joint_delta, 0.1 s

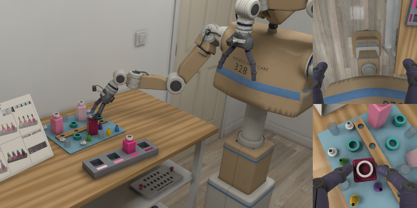R joints 24 15 42 73 -6 -68 81, 464 -624 116, 47 -28 -84, -51 -86 0, 39, tips 0 -28 146, 0 27 147. L joints 154 -6 -108 88 -64 64 -80, 284 19 509, 0 0 -100, 0 -100 0, 126, tips 0 75 146, 0 -74 147. Torso joints 684. Base. Camera 1433 673 973, -67 -61 -44, -70 71 7

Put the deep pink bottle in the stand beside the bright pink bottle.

R500499498501501500500490t500505500i500495500 B500500500
